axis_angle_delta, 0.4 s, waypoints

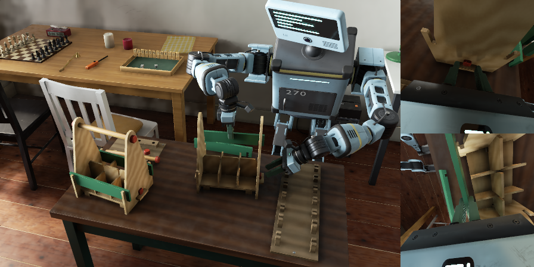R 555 -271 160, -2 9 -100, 99 11 -1, 8. L 629 -102 70, 10 -79 -61, -99 -12 0, 36. Base. Camera 1781 -14 1010, -79 -25 -56, -28 96 -2

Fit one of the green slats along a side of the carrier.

right position: 0.7 0.6 0.0; rotation: 0.00 -0.50 0.86 1.1; gripper: 0.0
left position: 0.0 -0.1 0.0
base: 0.0 0.0 0.0
